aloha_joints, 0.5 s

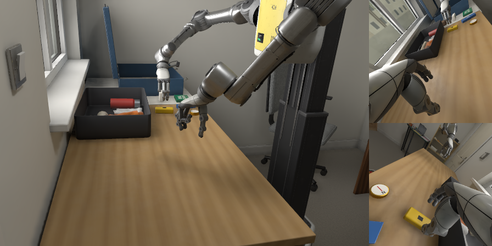R joints 40 75 -68 107 113 -37 -65, 504 -328 93, 2 6 -100, 15 99 6, 59, tips 12 13 134, 26 89 135, 7 88 135, -11 43 71. L joints 77 78 -124 114 2 -2 71, 518 283 152, 0 0 -100, -56 83 0, 69, tips 12 -8 134, 26 -93 135, 7 -94 136, -11 -44 71. Torso joints 833. Base. Camera 789 1218 551, -23 -90 -36, -97 23 5
[1.338, 1.353, -2.167, 1.997, 0.041, -0.038, 1.238, 0.66, 0.012, -0.008, 0.134, 0.026, -0.093, 0.135, 0.007, -0.094, 0.136, -0.011, -0.044, 0.071, 0.703, 1.315, -1.188, 1.875, 1.964, -0.653, -1.133, 0.57, 0.012, 0.013, 0.134, 0.026, 0.089, 0.135, 0.007, 0.088, 0.135, -0.011, 0.043, 0.071, 0.833, 0.000, 0.000, 0.000]

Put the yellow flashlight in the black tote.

[1.338, 1.353, -2.167, 1.998, 0.041, -0.038, 1.238, 0.67, 0.012, -0.009, 0.134, 0.026, -0.093, 0.135, 0.007, -0.094, 0.136, -0.011, -0.044, 0.072, 0.656, 1.291, -1.178, 1.853, 1.982, -0.636, -1.180, 0.57, 0.013, 0.013, 0.134, 0.026, 0.090, 0.135, 0.007, 0.088, 0.135, -0.011, 0.043, 0.071, 0.833, 0.000, 0.000, 0.000]
